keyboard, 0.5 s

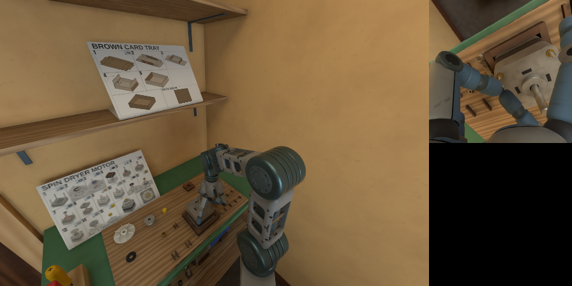R -11 604 480, 0 100 0, -86 0 51, 2, tips 0 -10 128, 106 0 151, 0 10 127, -107 0 151. Base. Camera 731, 0 50 87, 100 0 0

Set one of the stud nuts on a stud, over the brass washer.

> f12 s1 x2
